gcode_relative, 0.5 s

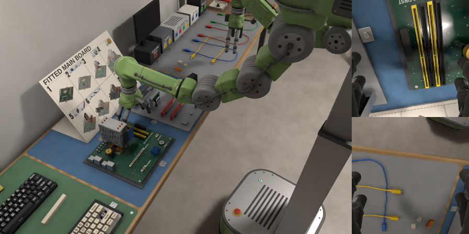R 478 -236 160, 0 0 -100, -34 94 0, 126, tips 18 -74 147, 18 74 147, -18 74 147, -18 -74 147. L 576 363 51, 1 0 -100, 2 100 0, 126, tips 15 72 147, 18 -74 147, -18 -74 146, -18 74 147. Base. Camera -148 958 930, 46 -56 -69, -78 -63 -2

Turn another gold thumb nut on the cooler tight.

T1 G91 G1 X0.7 Y-0.5 Z-0.4
T2 G91 G1 X-18.1 Y-2.8 Z-2.3
T2 M100 (thumb) 2.8 2.0 -0.4
M100 (base) 0.4 -0.1 0.0
